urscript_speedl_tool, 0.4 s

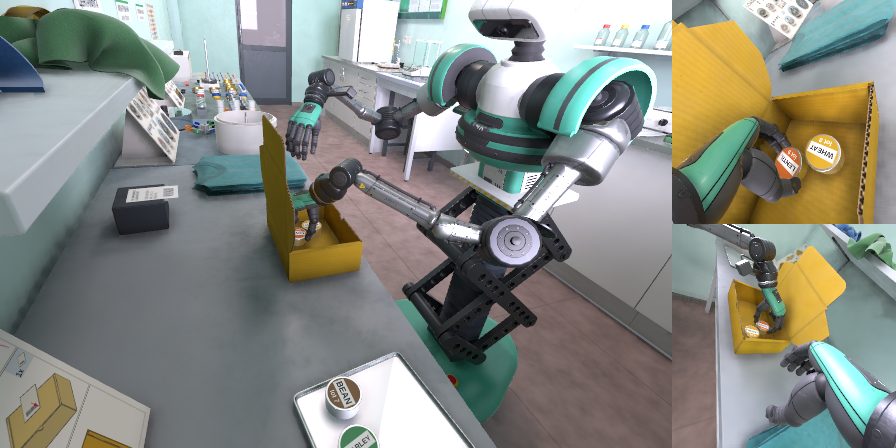R -60 312 945, -3 100 -8, -33 -9 -94, 62, tips 15 8 124, 21 85 126, 4 85 125, -13 86 122, -27 88 109. L -69 433 703, -10 99 3, 91 10 -41, 44, tips 15 -14 124, 24 -72 125, 6 -72 125, -10 -43 56, -22 -42 51. Base. Camera 1244, 3 50 87, 100 -7 0

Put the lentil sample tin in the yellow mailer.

speedl(in_tool([0.000, 0.000, 0.000, 0.00, 0.00, 0.00]), a=5) # right
rq_move(90) # right
set_thumb([0.000, 0.000, 0.000]) # right
set_index([0.000, 0.000, 0.000]) # right
set_middle([0.000, 0.000, 0.000]) # right
set_ring([0.000, 0.000, 0.000]) # right
set_little([0.000, 0.000, 0.000]) # right
speedl(in_tool([0.000, 0.000, 0.000, 0.00, 0.00, 0.00]), a=5) # left
rq_move(136) # left
set_thumb([-0.004, 0.064, 0.010]) # left
set_index([0.004, -0.034, 0.008]) # left
set_middle([0.000, -0.032, 0.010]) # left
set_ring([0.000, 0.000, 0.000]) # left
set_little([0.000, 0.000, 0.000]) # left
set_base([0.000, 0.000, 0.000])
